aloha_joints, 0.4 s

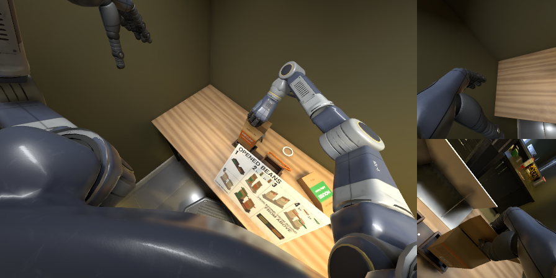R joints 8 74 -73 32 99 -107 -138, 532 -79 1081, 5 16 -99, -95 32 0, 0, tips 16 41 124, 22 51 126, 4 49 124, -13 46 121, -28 49 109. L joints 69 96 -31 107 89 -115 36, 386 303 1430, 0 0 -100, -100 0 0, 96, tips 15 12 123, 21 -106 124, 4 -106 125, -12 -107 122, -28 -104 102. Torso joints 776. Base. Head 17 61. Camera 98 21 1620, 47 15 -87, 30 -95 0
[1.196, 1.676, -0.546, 1.870, 1.560, -2.014, 0.633, 1.00, 0.015, 0.012, 0.123, 0.021, -0.106, 0.124, 0.004, -0.106, 0.125, -0.012, -0.107, 0.122, -0.028, -0.104, 0.102, 0.141, 1.290, -1.282, 0.565, 1.733, -1.864, -2.415, 0.00, 0.016, 0.041, 0.124, 0.022, 0.051, 0.126, 0.004, 0.049, 0.124, -0.013, 0.046, 0.121, -0.028, 0.049, 0.109, 0.776, 0.000, 0.000, 0.000, 0.305, 1.056]

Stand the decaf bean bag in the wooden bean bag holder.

[1.196, 1.675, -0.546, 1.871, 1.560, -2.014, 0.633, 1.00, 0.015, 0.012, 0.123, 0.021, -0.106, 0.124, 0.004, -0.106, 0.125, -0.012, -0.107, 0.122, -0.028, -0.104, 0.102, 0.154, 1.276, -1.284, 0.580, 1.725, -1.857, -2.416, 0.00, 0.021, 0.076, 0.104, 0.018, 0.028, 0.115, 0.005, 0.041, 0.119, -0.012, 0.042, 0.119, -0.028, 0.049, 0.109, 0.776, 0.000, 0.000, 0.000, 0.305, 1.056]
